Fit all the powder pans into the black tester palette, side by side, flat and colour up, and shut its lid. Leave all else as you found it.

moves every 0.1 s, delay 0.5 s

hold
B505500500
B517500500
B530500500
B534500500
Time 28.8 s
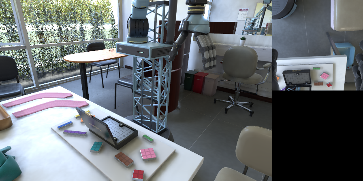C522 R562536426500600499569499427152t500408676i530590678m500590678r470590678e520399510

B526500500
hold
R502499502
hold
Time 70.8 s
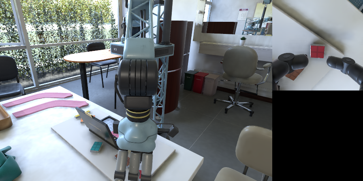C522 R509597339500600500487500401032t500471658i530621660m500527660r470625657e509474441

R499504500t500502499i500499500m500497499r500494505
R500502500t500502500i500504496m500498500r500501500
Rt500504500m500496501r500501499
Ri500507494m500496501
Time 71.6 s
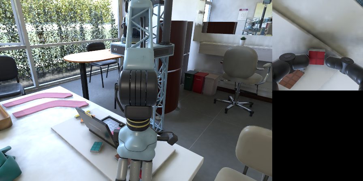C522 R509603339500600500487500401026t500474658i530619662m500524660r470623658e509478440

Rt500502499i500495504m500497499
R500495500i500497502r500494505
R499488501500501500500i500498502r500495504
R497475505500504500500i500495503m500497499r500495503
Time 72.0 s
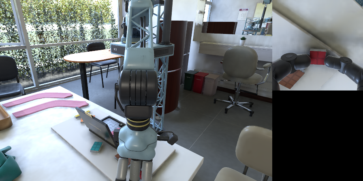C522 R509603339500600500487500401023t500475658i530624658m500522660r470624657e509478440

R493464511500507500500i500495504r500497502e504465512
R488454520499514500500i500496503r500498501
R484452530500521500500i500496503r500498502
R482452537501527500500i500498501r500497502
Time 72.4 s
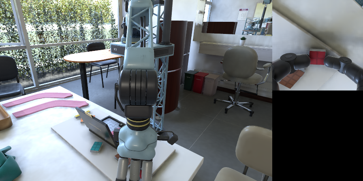C522 R509601339500600500487500401023t500475658i530618663m500521660r470616664e509477440

R483455539501531501500
R485458540501535501500i500499500r500499500
R486462541501538500500
R486467542502541500500
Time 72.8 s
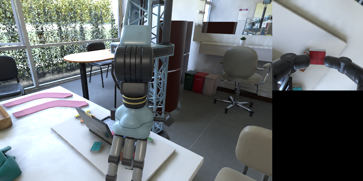C522 R504585346500600499469499405023t500475658i530613666m500521660r470613666e510458447

R485473542502544500500
R485482540502545501500
R482490539501546501500e517481520
R478503536501546501500e516490513
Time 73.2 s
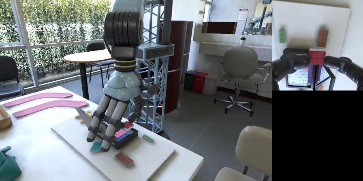C522 R498569362500600499429499430023t500475658i530611667m500521660r470610668e513437459

R475514534501545500500e511498505
R471528530501542500500
R469539526501537500500
R471548520501529501500
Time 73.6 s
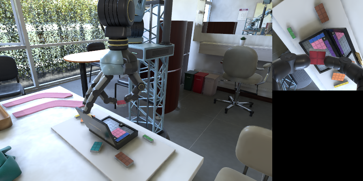C522 R491561378500600499401500485023t500475658i530610667m500521660r470611667e518425470

R473551515501522501500
R479547511500515501500
R486540507500509500500
R493529503500504500500
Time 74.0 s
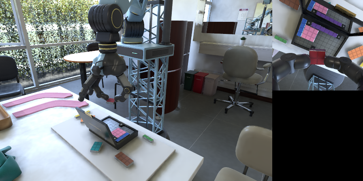C522 R480570391501600500410501543023t500475658i530610667m500521660r470611667e520427469

R497521501
R499510501
hold
R500499500
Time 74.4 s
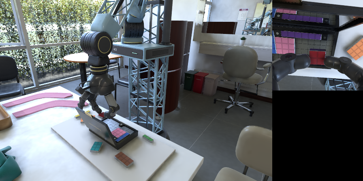C522 R471589395500600500422500563023t500475658i530610667m500521660r470611667e517436460

hold
hold
hold
R501500501500501500500
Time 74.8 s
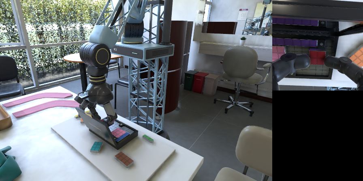C522 R471595396500600501423500564023t500475658i530610667m500521660r470611667e516440458

R501502501
R501504501
R500504500
R500503500
R500502500
R500503500
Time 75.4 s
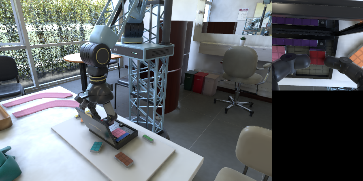C522 R471595396500600501423500564023t500475658i530610667m500521660r470611667e516440458

R500504500
R500504500
R500503500
R499501500
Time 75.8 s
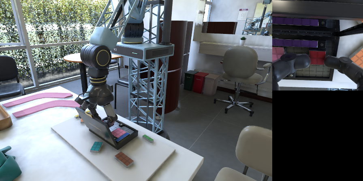C522 R471597396500600501424500564023t500475658i530610667m500521660r470611667e516441457

R499500500
hold
hold
Rt500501500
